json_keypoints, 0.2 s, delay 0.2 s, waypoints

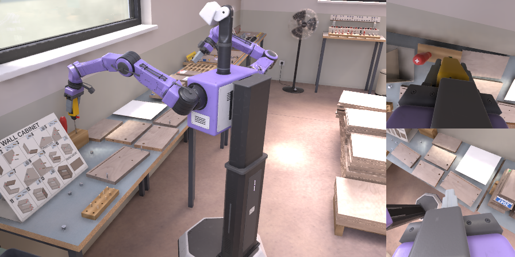R 459 -270 1175, 32 60 -73, 88 -47 0, 0. L 680 433 1014, 25 11 -96, 37 -93 -1, 46. Base. Camera -860 1262 1663, 59 -69 -42, -75 -66 1
{"right": {"points": [420.5, -342.1, 1263.0, 450.6, -265.1, 1175.5, 468.2, -274.5, 1175.5]}, "left": {"points": [650.7, 419.9, 1129.4, 692.7, 401.9, 1013.6, 667.9, 463.3, 1014.0]}, "base": [0.0, 0.0, 0.000]}

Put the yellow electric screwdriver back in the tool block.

{"right": {"points": [419.8, -342.5, 1263.2, 449.9, -265.5, 1175.7, 467.5, -274.9, 1175.8]}, "left": {"points": [648.8, 420.8, 1113.5, 689.5, 405.9, 998.1, 669.0, 458.4, 997.9]}, "base": [0.0, 0.0, 0.001]}
